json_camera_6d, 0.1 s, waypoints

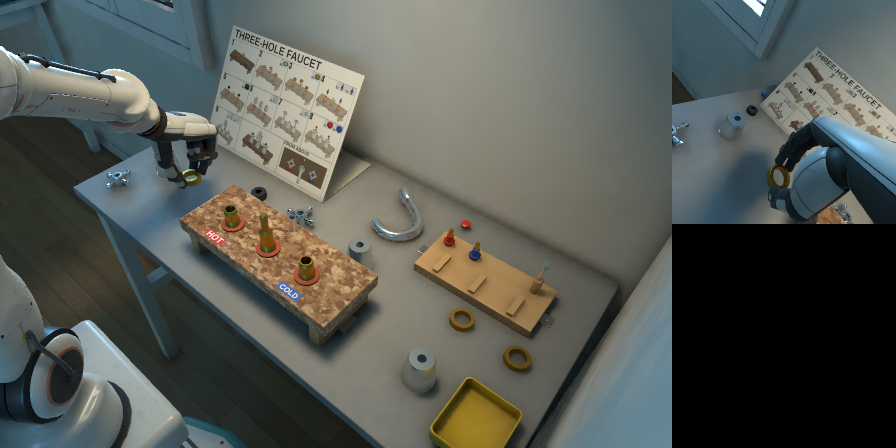R -326 -114 1097, 1 71 70, 42 -64 65, 36, tips 21 38 176, 34 95 178, 9 95 178, -14 60 80, -31 60 73. Base. Camera 777, -1 -71 -70
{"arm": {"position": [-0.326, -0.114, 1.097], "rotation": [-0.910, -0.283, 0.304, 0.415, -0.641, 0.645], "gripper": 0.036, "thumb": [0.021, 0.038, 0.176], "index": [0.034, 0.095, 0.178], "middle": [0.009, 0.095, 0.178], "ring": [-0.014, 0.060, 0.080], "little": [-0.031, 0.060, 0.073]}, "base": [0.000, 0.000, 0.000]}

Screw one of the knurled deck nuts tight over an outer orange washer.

{"arm": {"position": [-0.285, -0.101, 1.029], "rotation": [-0.962, -0.189, 0.198, 0.273, -0.670, 0.690], "gripper": 0.021, "thumb": [0.022, 0.050, 0.174], "index": [0.033, 0.088, 0.176], "middle": [0.009, 0.089, 0.176], "ring": [-0.015, 0.060, 0.080], "little": [-0.030, 0.059, 0.073]}, "base": [0.000, 0.000, 0.000]}
